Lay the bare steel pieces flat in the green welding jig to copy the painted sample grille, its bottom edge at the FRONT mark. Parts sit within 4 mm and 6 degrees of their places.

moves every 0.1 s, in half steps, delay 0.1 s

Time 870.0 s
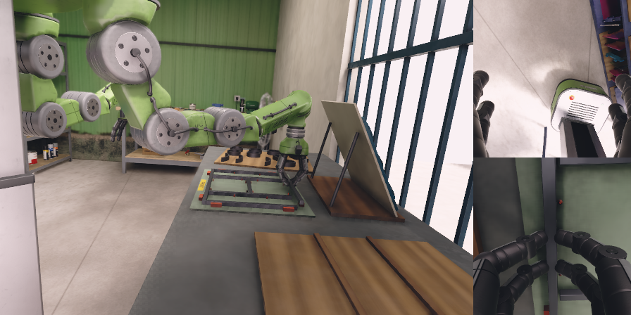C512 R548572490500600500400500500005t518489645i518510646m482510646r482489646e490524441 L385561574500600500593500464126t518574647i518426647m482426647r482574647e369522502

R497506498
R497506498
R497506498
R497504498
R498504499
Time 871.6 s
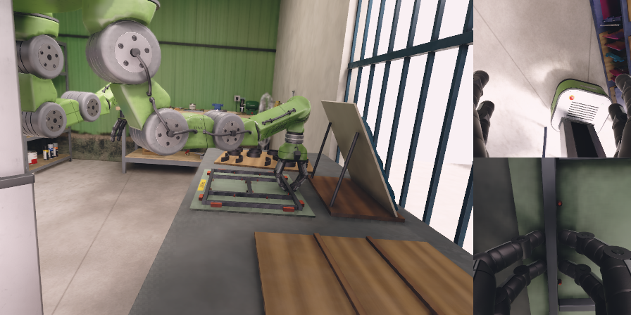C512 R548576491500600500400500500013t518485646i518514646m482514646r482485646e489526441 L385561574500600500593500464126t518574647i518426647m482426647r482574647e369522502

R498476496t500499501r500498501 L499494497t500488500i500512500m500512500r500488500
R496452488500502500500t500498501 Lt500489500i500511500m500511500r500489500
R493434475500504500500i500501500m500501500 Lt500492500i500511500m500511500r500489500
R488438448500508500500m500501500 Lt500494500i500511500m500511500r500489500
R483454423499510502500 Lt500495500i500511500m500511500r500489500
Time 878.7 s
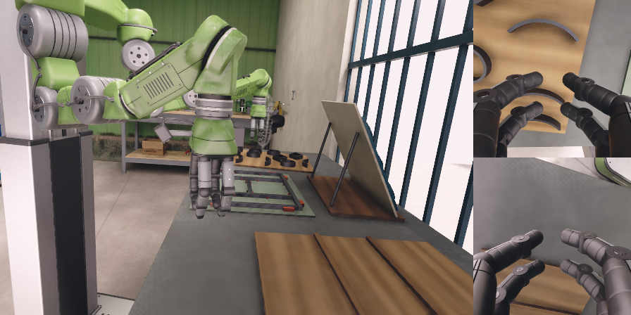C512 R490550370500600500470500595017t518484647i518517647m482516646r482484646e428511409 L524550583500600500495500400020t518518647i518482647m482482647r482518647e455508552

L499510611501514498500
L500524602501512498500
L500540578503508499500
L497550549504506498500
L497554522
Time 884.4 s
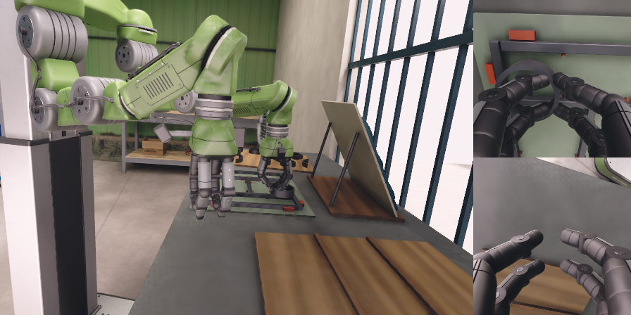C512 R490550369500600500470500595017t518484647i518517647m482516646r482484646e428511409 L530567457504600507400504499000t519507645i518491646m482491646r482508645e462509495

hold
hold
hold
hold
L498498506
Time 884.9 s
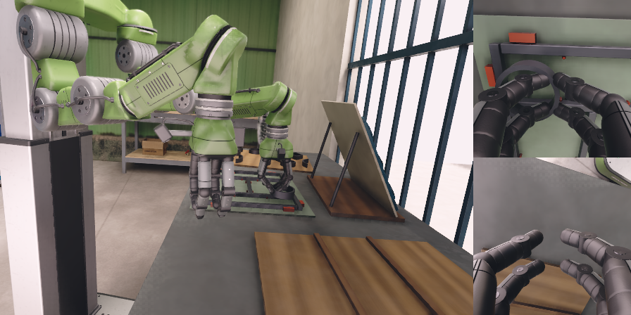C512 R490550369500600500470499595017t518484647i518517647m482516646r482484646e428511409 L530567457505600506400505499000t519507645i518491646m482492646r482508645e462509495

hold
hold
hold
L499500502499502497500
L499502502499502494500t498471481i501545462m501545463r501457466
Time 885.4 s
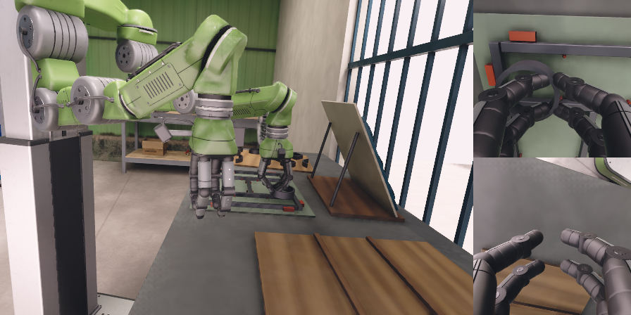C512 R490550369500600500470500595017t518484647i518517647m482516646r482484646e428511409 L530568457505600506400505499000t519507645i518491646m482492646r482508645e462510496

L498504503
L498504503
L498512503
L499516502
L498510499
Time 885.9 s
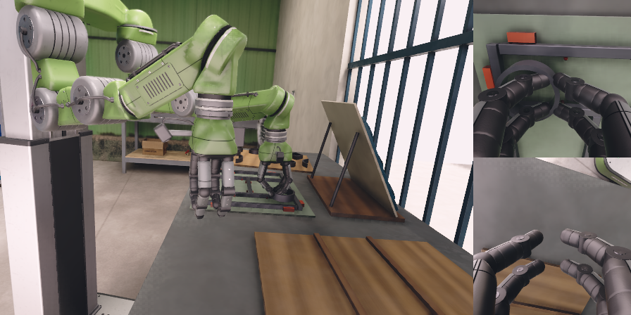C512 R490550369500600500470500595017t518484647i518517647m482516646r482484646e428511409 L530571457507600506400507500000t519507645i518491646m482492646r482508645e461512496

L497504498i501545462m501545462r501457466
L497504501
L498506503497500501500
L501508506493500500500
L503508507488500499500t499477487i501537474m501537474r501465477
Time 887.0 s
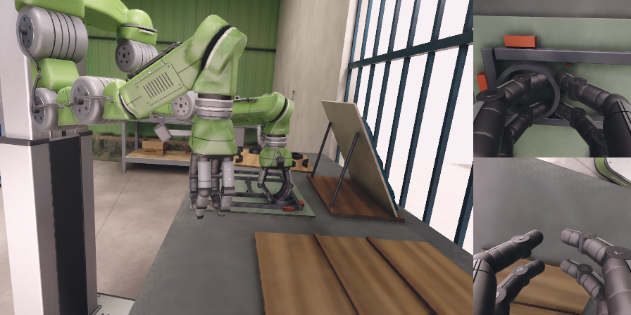C512 R490550369500600500470500595017t518484647i518517647m482516646r482484646e428511409 L531574457507600500400507500006t519510646i518488647m482489647r482511646e461515498

R498498503 Lt499503499i500497499r500503499
Lm500497499
Lt500500501m500499500r500501500
L498488503t500499500
L498474506i500501500
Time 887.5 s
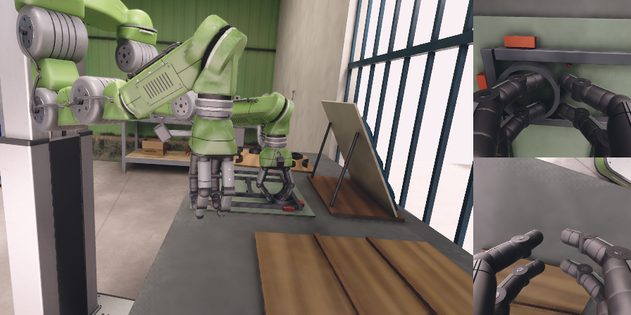C512 R490550369500600500470500595017t518484647i518517647m482516646r482484646e428511409 L531574457507600500400507500012t519513645i518485646m482486646r482514645e461515498

L500458522t500501500i500500501m500499500r500501500
L501452544t500503502i500499501r500502501
L504466578499502502500i500500501m500499501r500501501
L506486607501504503500
L509498621501504503500
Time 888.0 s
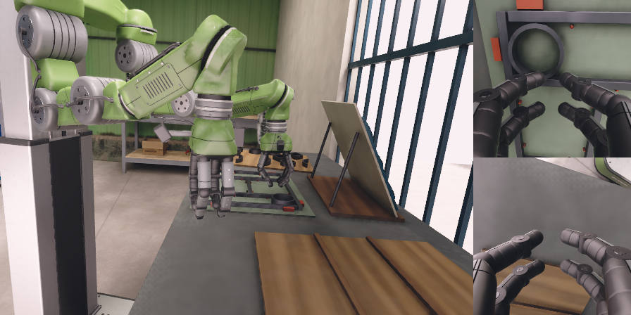C512 R490550369500600501470499595017t518484647i518517647m482516646r482484646e428511409 L532565469507600500400507501014t519515647i518485647m482485646r482515646e460513503

L510500623501504503500e499518555
L508500625501504503500e501516554
L508500625501504503500e502510553
L510498626e506506551
L508500625502502504500e507504549
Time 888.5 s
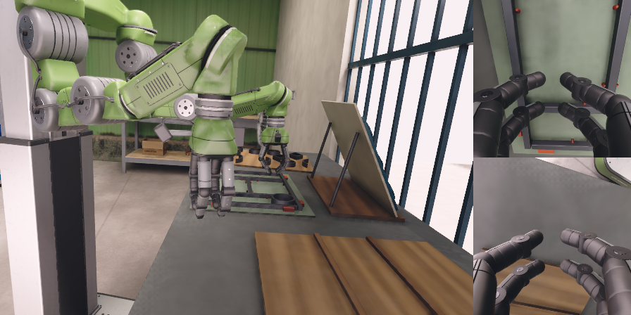C512 R490550369500600500470499595017t518484647i518517647m482516646r482484646e428511409 L535565503505600499400505505014t519515647i518485647m482485647r482515646e458517519

Re503498499 L508498625503504502500e510504548
Re503496499 L508500622502504501500e513504548
L508500622502504501500
L508498622501504503500
L508498622
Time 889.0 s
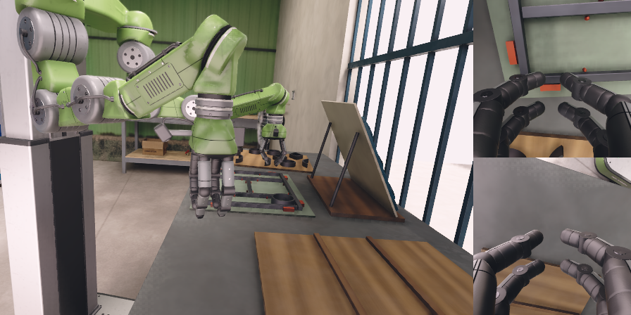C512 R490550369500600500470500595017t518484647i518517647m482516646r482484646e428511409 L538565537502600499400502508014t519515647i518485647m482485647r482515646e460518533

L508500622502502501500
L508500622502504501500
L509498621502504501500
L508500612
L504504595503504499500
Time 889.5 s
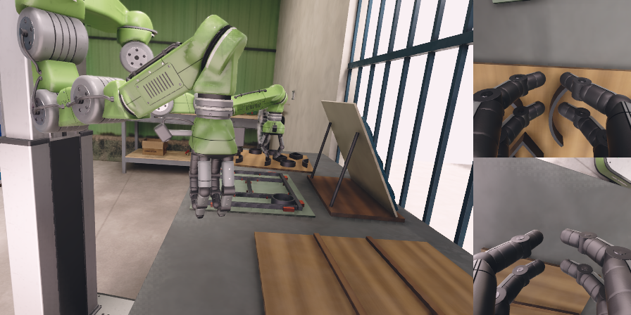C512 R490550370500600500470500595017t518484647i518517647m482516646r482484646e428511409 L541565568500600499401500511014t519515647i518485647m482485647r482515646e467514549

L503510563
L501512530
L499508509501500498500
hold
hold
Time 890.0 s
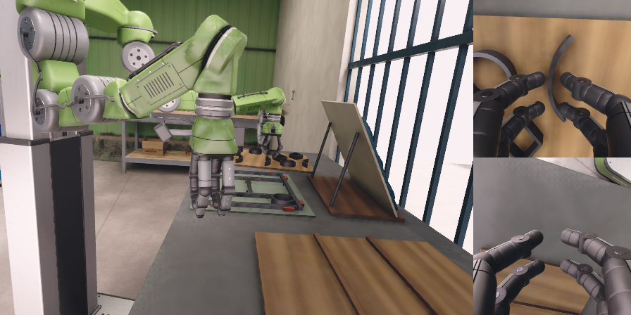C512 R490550370500600500470500595017t518484647i518517647m482516646r482484646e428511409 L542568583500600499401500513014t519515647i518485647m482485647r482515646e470512556

hold
hold
hold
L498498496
hold
L498498496
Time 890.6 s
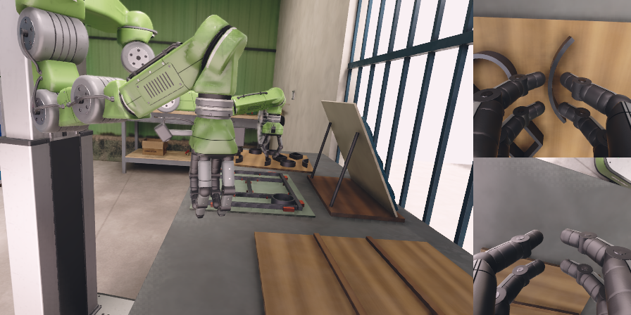C512 R490550370500600500470500595017t518484647i518517647m482516646r482484646e428511409 L542568583500600500401500513014t519515647i518485647m482485647r482515646e470513556

hold
hold
hold
L498504499
L498510499500502500500
L498512499
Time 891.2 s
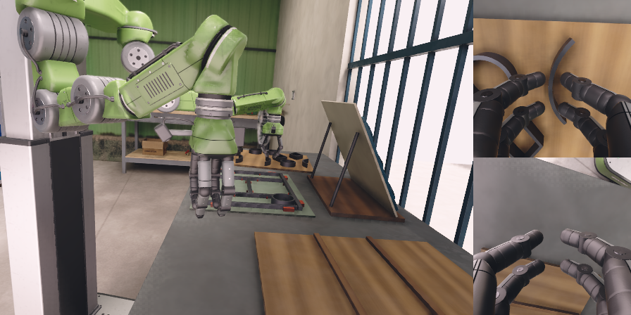C512 R490550370500600500470500595017t518484647i518517647m482516646r482484646e428511409 L542569583500600500401500513014t519515647i518485647m482485647r482515646e470513556

L498514499
L498514499
L498514499t500496499i500504499m500504499r500497500
L497510501t500494499i500506499m500506499r500495500
Lt500494500i500506500m500506500
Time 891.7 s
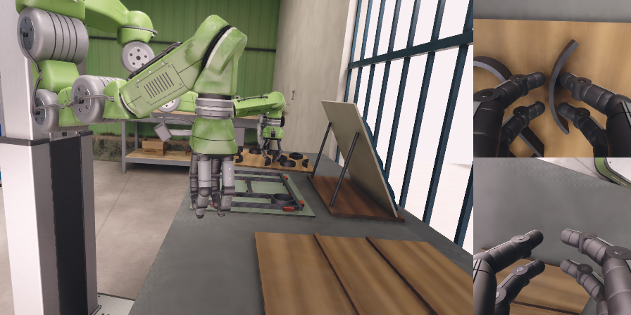C512 R490550370500600500470500595017t518484647i518517647m482516646r482484646e428511409 L543573582500600500401500514013t519515647i518486647m482485647r482514647e470515556

Lt500496500i500505500m500505500r500495500
L497498498t500501500i500505500m500505500r500495500
Li500501500m500505500r500498500
Lt500492497i500511496m500510496r500490496
L498498499t500478489i500529483m500528483r500472483
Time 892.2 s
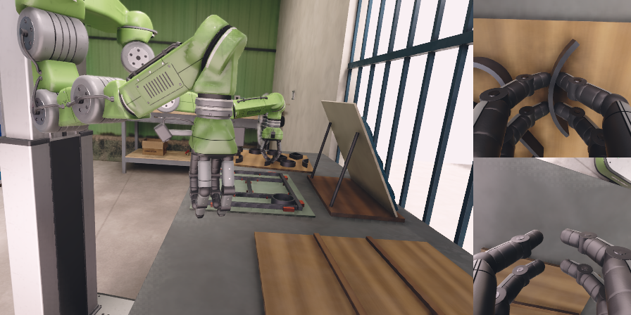C512 R490550370500600500470500595017t518484647i518517647m482516646r482484646e428511409 L542574583500600500401500514004t519511647i518491647m482491647r482510647e470515556

L498488499t500468480i500542467m500542467r500458467
L495472497t500467477i500545462m500544462r500455463
L488458482500504500500m500543463
L477454462500510500500m500543464r500457465
L463466433500516500500
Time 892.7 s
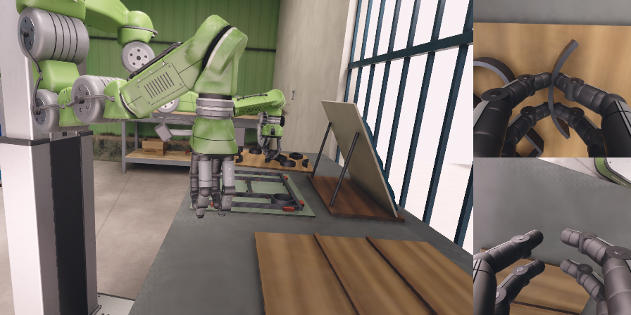C512 R490550370500600500470500595017t518484647i518517647m482516646r482484646e428511409 L542569581500600500401500515000t518507645i518493646m482493646r482508645e469514555

L450484407500522500500
L442496394501524503500
L441500391499526502500
L441500389498526503500
L441500389498526503500e445516452
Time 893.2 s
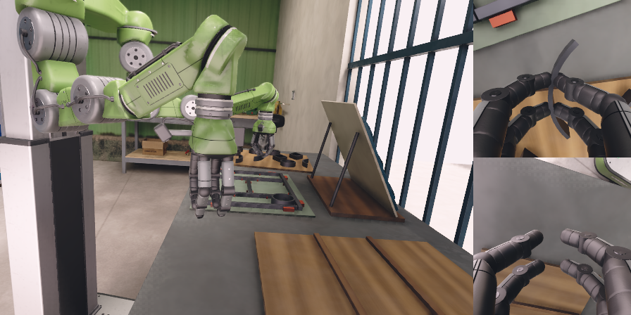C512 R490550369500600500470500595017t518484647i518517647m482516646r482484646e428511409 L529565557501600501406501534000t518507645i518493646m482493646r482508645e454520542

L441500391499526502500e449516458
L440500390498526503500e451512461
L441500389498526503500e453506465
L443500390499528502500e458508469
L441500391499528502500e463508472
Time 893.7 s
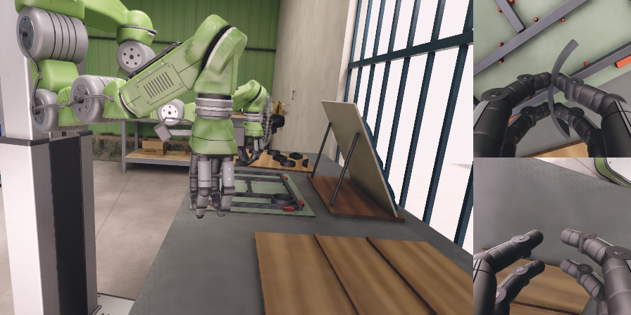C512 R490550369500600500470500595017t518484647i518517647m482516646r482484646e428511409 L513565526501600500417501556000t518507645i518493646m482493646r482508645e438524530

L442500394498526503500e468506476
L448504406498522503500e476506479
L459510423499518502500e485510483
L473514452499512502500
L485516480
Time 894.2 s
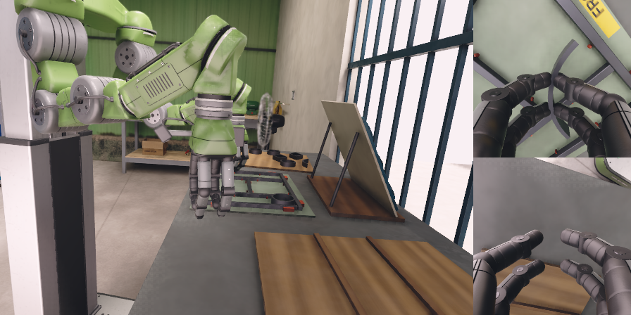C512 R490550369500600500470500595017t518484647i518517647m482516646r482484646e428511409 L499566500501600501432500573000t518507645i518493646m482493646r482508645e429527524

L496510495
hold
hold
hold
hold
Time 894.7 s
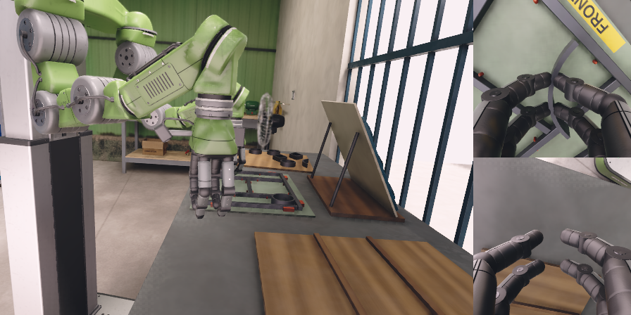C512 R490550369500600500470500595017t518484647i518517647m482516646r482484646e428511409 L497568497500600500434500575000t518507645i518493646m482493646r482508645e429528523

hold
L498500503
hold
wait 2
L499498502496502499500i500545461m500543465r500457466
L499498502492504502500
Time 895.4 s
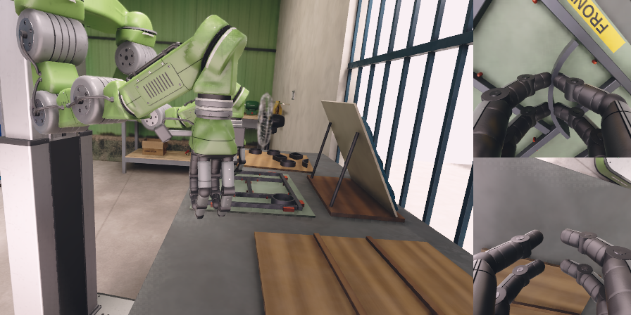C512 R490550369500600500470500595017t518484647i518517647m482516646r482484646e428511409 L497568497500600500434500575000t518507645i518493646m482493646r482508645e429528524

L498504503494502501500
L499508502
L497512501
L497514501
L497514501
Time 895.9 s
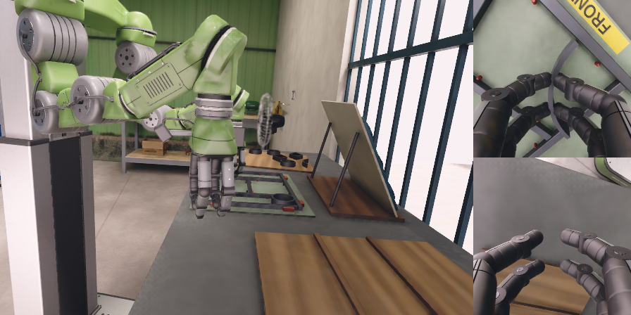C512 R490550369500600500470500595017t518484647i518517647m482516646r482484646e428511409 L497570497499600496435502576000t518507645i518493646m482494646r482508645e428530524

L497514501500498500500
L495512504500492500500
L491510506500490500500
L492506504498492499500
L495502504498494499500t500475484i500537473m500535476r500465477
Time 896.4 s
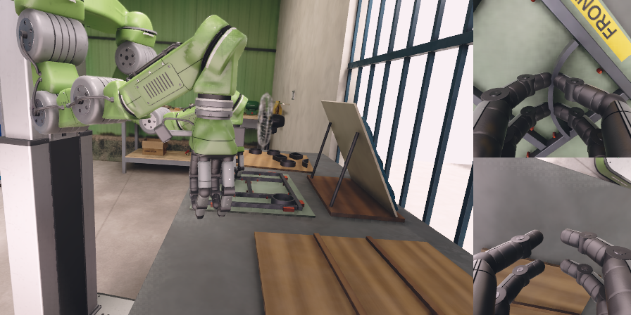C512 R490550369500600500470500595017t518484647i518517647m482516646r482484646e428511409 L496574497499600496431502572000t518507645i518493646m482494646r482508645e427532525

L496502502t500491496i500514493m500513494r500487494
Lt500501500i500500501m500500501r500500501
Lt500501500i500499500m500499500r500501500
L499500502t500501500i500499500m500499500r500501500
Lt500501499i500498499m500498499r500501499
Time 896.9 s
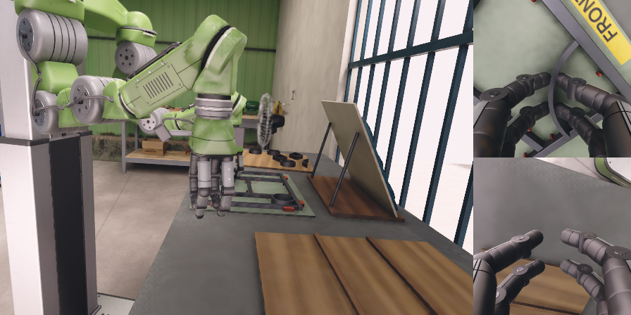C512 R490550369500600500470500595017t518484647i518517647m482516646r482484646e428511409 L496575497500600496429503571003t518510646i518491647m482491647r482510646e426532525

Lt500502499i500498499m500498499r500502499
Lt500502499i500498499m500498499r500502499
hold
L499496502t500500501i500498500m500498500r500501500
L499486502t500501501i500497501m500498501r500501501
L498472506m500498501r500501501
L500458524502496501500m500498501r500501501
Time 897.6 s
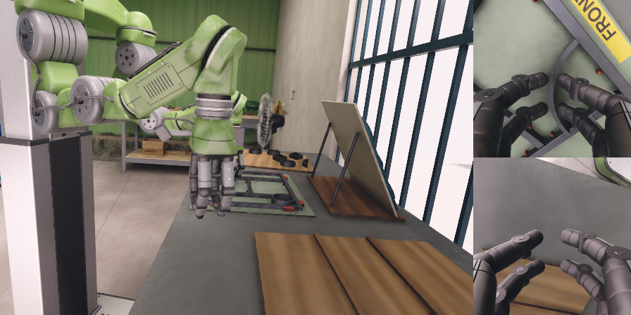C512 R490550369500600500470500595017t518484647i518517647m482516646r482484646e428511409 L496573498500600496429503571009t518512646i518487646m482488646r482513646e426532525

L505450549502490501500t500502500i500498500m500498500r500502500e507472507
L511466583502482501500t500502501m500498500e506484516
L516488611502476501500e506496523
L517498623502474501500e509500526
L519500627502474501500e513498526
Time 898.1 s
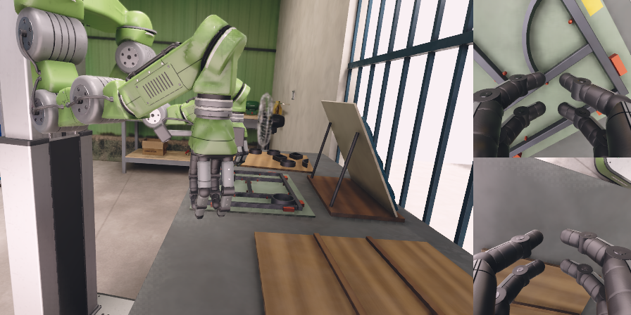C512 R490550369500600500470499595017t518484647i518517647m482516646r482484646e428511409 L499565518499600496419502559014t518515647i518485647m482485646r482515646e427527529

L518500629504474501500e519498528
L518500629504474501500e526500530
Re503498499 L518498629503472499500e534504536
L518498629504472498500e536500539
L518498629506472499500e536488542
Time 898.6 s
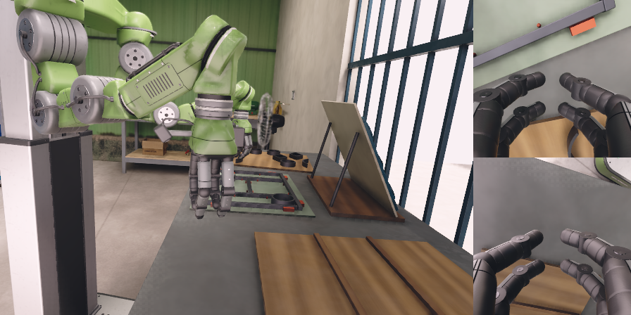C512 R490550369500600500470499595017t518484647i518517647m482516646r482484646e428511409 L505565553499600497407500537014t518515647i518485647m482485646r482515646e433526537

L519498627504474501500e539480546
L517500619504476498500
L513504604504478498500
L508510569504486498500
L505514535504492498500
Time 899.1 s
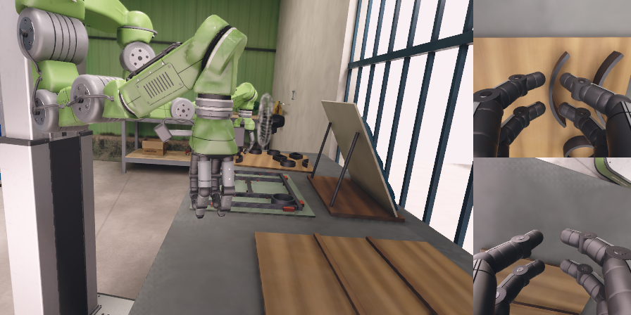C512 R490550370500600500470500595017t518484647i518517647m482516646r482484646e428511409 L510565584499600499401499515014t518515647i518485647m482485646r482515646e443522550

L501508513
hold
hold
hold
L498500499
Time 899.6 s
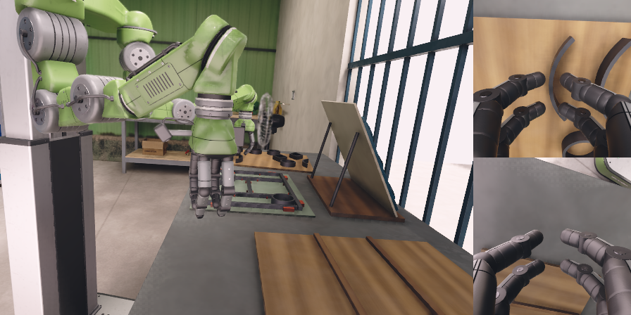C512 R490550370500600500470500595017t518484647i518517647m482516646r482484646e428510409 L510567587500600500401500513014t518515647i518485647m482485646r482515646e444524552

hold
L498500499
hold
hold
L498498499
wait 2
L498506499
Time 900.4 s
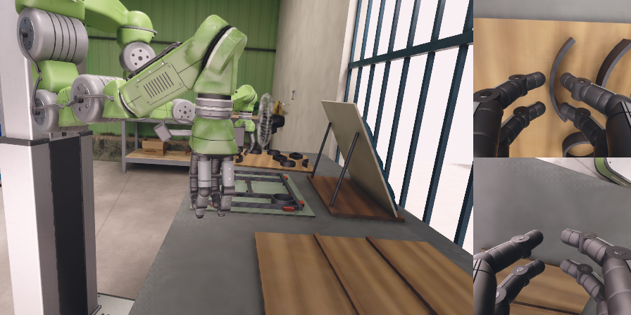C512 R490550370500600500470500595017t518484647i518517647m482516646r482484646e428510409 L510567587500600500401500513014t518515647i518485647m482485646r482515646e444524552

L498514499497502501500
L498518499
L498516499
L497516498
L498514499t500496500i500503500m500502500r500498501
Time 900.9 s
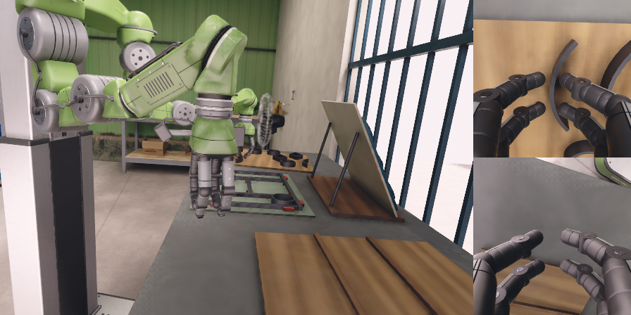C512 R490550370500600500470500595017t518484647i518517647m482516646r482484646e428510409 L510572587500600499401500514014t518515647i518485647m482485646r482515646e444526552

L498510499t500494500i500505500m500505500r500496501
L497504501r500496500
L497502501t500499500i500505500m500505500r500494500
Li500505500m500505500r500494500
Li500505500m500505500
